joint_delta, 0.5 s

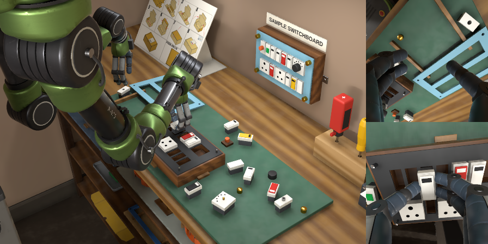R joints -34 22 77 32 -76 123, 510 139 94, 0 -1 -100, -1 -100 1, 17, tips 0 -17 145, 12 17 146, -12 18 146. L joints 19 -1 119 -15 -81 -158, 464 386 165, 0 -1 -100, 73 69 -1, 56, tips 0 37 146, 12 -36 147, -12 -36 147. Torso joints 739. Base. Camera -122 -948 1006, 41 69 -59, 84 -55 -6

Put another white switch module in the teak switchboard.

R498496494496514498485t500516494i500485495m500487495 L500500500500500500501t500500500i500499500m500500500 B500500500
